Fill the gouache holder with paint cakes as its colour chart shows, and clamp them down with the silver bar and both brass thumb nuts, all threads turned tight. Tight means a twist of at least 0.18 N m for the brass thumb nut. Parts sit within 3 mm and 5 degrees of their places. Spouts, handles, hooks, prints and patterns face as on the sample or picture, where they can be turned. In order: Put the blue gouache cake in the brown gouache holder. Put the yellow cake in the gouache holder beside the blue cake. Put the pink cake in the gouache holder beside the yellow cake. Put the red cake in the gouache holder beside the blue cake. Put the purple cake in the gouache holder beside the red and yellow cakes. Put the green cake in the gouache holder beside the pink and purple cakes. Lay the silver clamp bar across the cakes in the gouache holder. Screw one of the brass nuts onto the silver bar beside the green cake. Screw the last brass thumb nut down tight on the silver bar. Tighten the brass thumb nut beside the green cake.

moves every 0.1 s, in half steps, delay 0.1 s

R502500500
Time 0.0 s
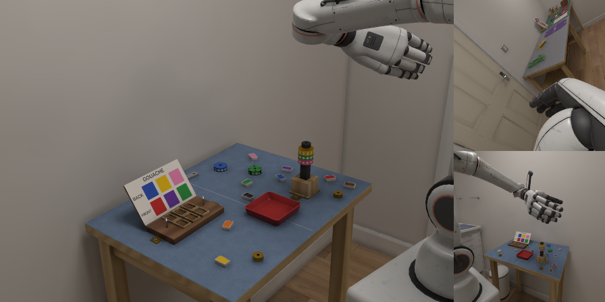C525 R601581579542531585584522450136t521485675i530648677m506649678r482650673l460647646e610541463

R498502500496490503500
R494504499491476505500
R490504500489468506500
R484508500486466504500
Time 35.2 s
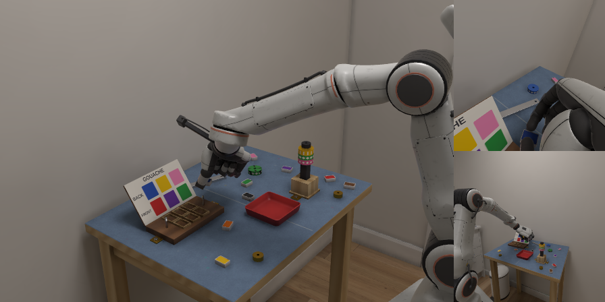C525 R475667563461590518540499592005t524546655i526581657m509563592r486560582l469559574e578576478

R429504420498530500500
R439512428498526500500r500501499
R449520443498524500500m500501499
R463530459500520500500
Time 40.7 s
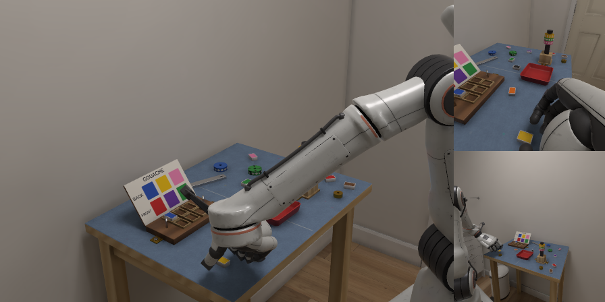C525 R491677495461587532563500578022t523536655i524597656m509562605r486557594l470555585e587573462

hold
hold
R500500502
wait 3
R507512509500504500500t501505500i501495500
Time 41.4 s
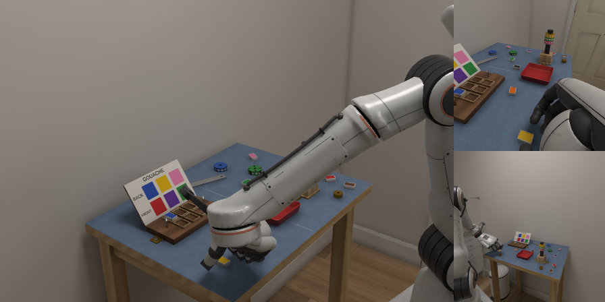C525 R490677495461587532563500578022t523536655i524597656m509562605r486557594l470555585e587573462

R511524517500508500500
R503528518i500495500
R496524513t500502500i500495500
R495518507i500495500
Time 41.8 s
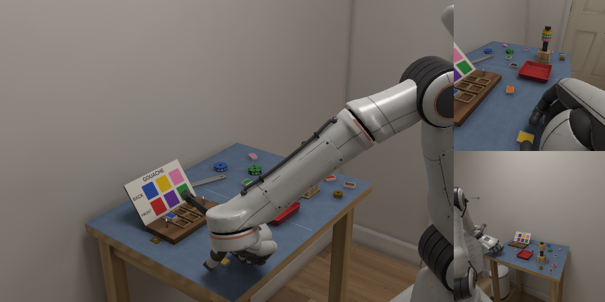C525 R491682498462587533566500575014t524541655i525592656m509562605r486557594l470555585e583574462

R498510502t500502500i501495500
R500502502t500503500i501495500
Rt500504500i500495500
R502498502t500504500i500495500
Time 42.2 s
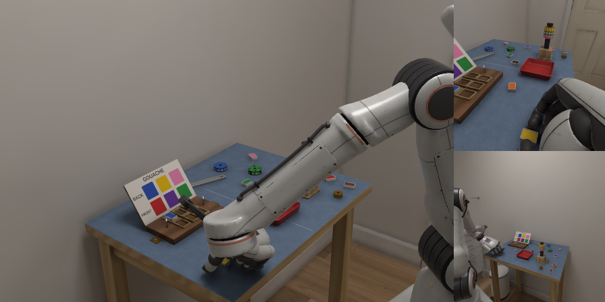C525 R490684499462587533566500575009t524544655i526586657m509562605r486557594l470555585e582574462

Rt500504500i500495500
R502500502t500504500i501495500
R502498502t500504500i501494500
R502492502t500501498i500498498l500500499
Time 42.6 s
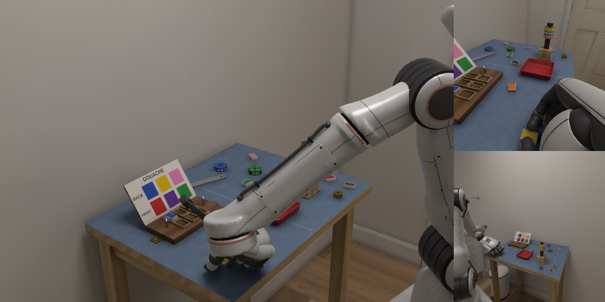C525 R490684499462587533566500575003t524547656i526582658m509562605r486557594l470555585e582574462

R502484502t500504497i500496497m500500497r500500497l500501497
R502470502t501506496i501494496m500500495r500500496l501501496
R502464500r500500496l501501496
R502476500t501508497i501493497m500500495r500500496l501501496
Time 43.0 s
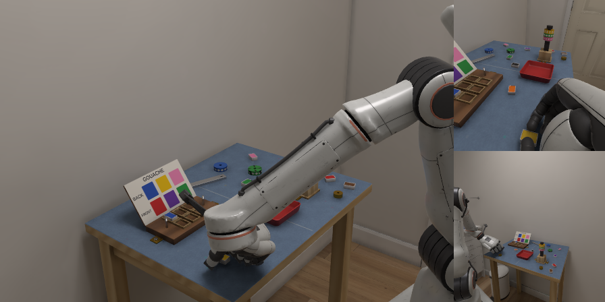C525 R491681499462587533566500575004t524546655i526581657m509562602r486557591l470556582e584573462

Rm500500496r500500496l501501497
Rm500500496r500501496l500501497
Rm500500496r500501496l500501497
R499498504t501507497m500500496r499501496l500501497
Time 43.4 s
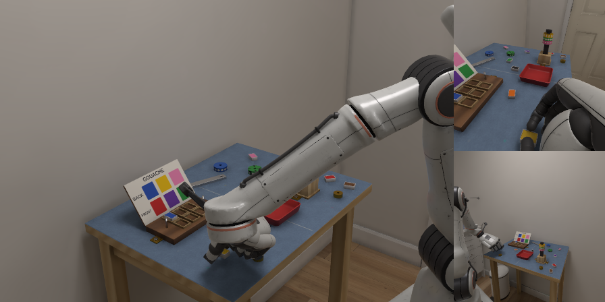C525 R491678499462587533566500575004t524547655i526582657m509562596r486558585l470558577e586573462

R491492518m500500496r499501496l500501497
R483486535m500501496l500501497
R474486553r500502498
R465486566
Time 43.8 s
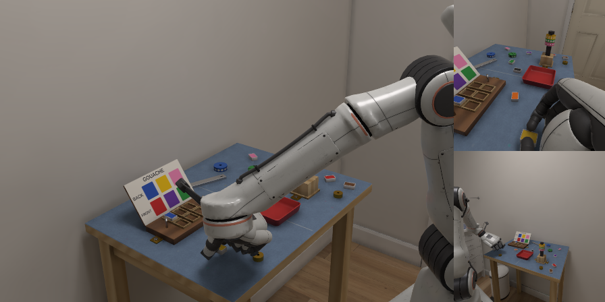C525 R488676505462587533566500575004t525546655i526581657m509562591r486559581l469559573e584573464

R457488577m500501499r500502498
R452488584
R452488586502502502500
R453490588
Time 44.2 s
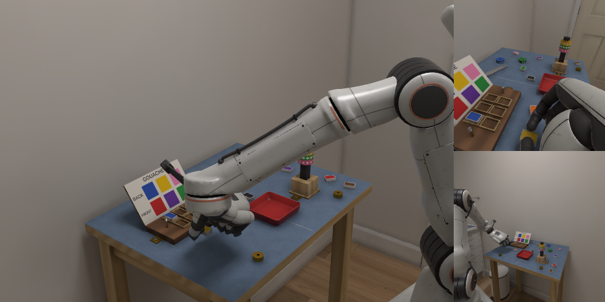C525 R478674522463587532566500575005t525546655i526581657m509564589r486561579l469559572e575576468

R456494583
R459496577
R463498566
R468502557
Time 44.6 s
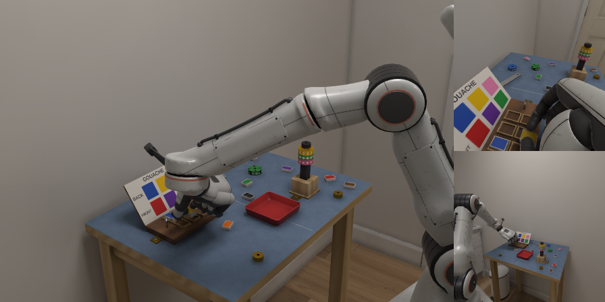C525 R468673540463587533566500575005t525546655i526581657m509564589r486561579l469559572e567581473

R478510542
R486514526
R494510511
hold
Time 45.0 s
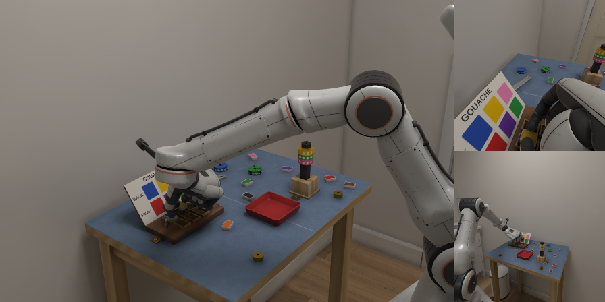C525 R463676548463587533567500575005t525546655i526581657m509564589r486561579l469559572e562583476

hold
R502496500
hold
R502500500
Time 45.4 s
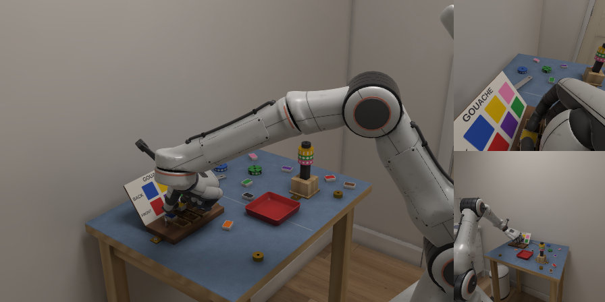C525 R463676548462586534566500575005t525546655i526581657m509564589r486561579l469559572e562583476

R502504500
R502506500500498500500
R502506500
R504506499
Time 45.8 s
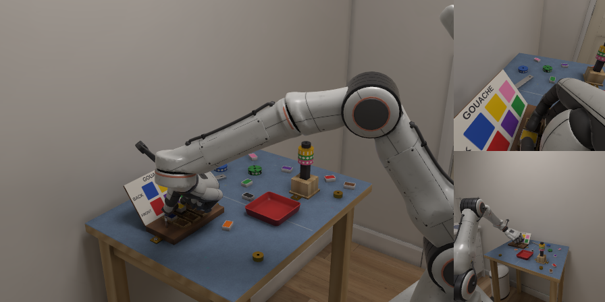C525 R463677548462586533566500575005t525546655i526581657m509564589r486561579l469559572e562584476

R502506500
R502506500
R502506502
hold
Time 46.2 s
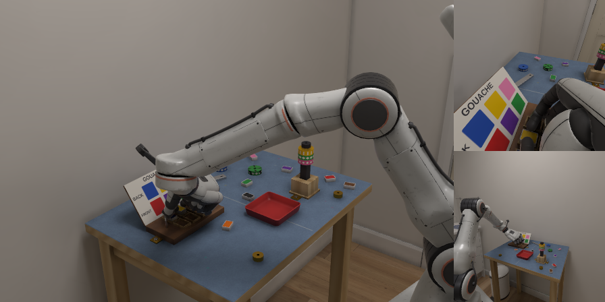C525 R463679548462586533566500575005t525546655i526581657m509564589r486561579l469559572e561584476

hold
hold
R502498500t500504499i500496498
R502496500t501500500i500499500
